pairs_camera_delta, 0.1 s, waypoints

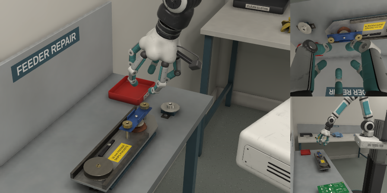R 6 -48 1159, -30 69 65, -95 -21 -22, 61, tips 0 -38 147, 37 -12 147, 23 32 147, -23 32 147, -37 -12 147. Base. Camera 725, 2 -87 -50

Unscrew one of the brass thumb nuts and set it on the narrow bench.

position x=+0 y=+6 z=+9 rotation rx=-6.6 ry=+13.8 rz=+8.9 grip=-15 thumb thumb_x=+0 thumb_y=+5 thumb_z=+0 index index_x=-7 index_y=+2 index_z=+0 middle middle_x=-4 middle_y=-6 middle_z=+0 ring ring_x=+4 ring_y=-6 ring_z=+0 little little_x=+7 little_y=+2 little_z=+0 | base forward=+0 left=+0 turn_left=+0.0
